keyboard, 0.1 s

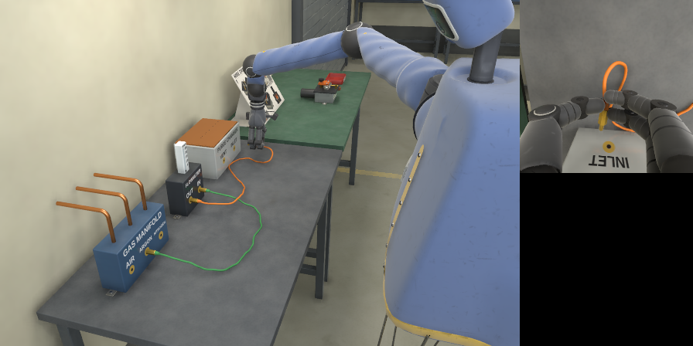R -31 836 1779, 0 100 1, -28 1 -96, 0, tips 0 -14 159, 15 5 159, -15 12 161. Base. Camera 900, -2 48 88, 100 3 0

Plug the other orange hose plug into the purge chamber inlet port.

> a10 f4 x1
